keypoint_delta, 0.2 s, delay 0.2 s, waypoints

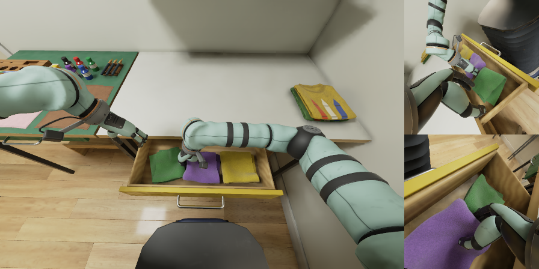R -33 515 192, 41 91 -1, -91 41 0, 37, tips 13 15 104, 18 64 105, 3 65 106. L -221 364 202, -20 98 0, -98 -20 0, 46, tips 13 -10 104, 18 -68 105, 3 -68 105. Base. Head 0 41. Camera 1226, 0 84 54, 100 0 0

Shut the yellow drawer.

R498484500497502501497501501t500499500i500500500m500500500 L501501500498498500498499500t500500500i500500500m500500500 B501500500 E500500
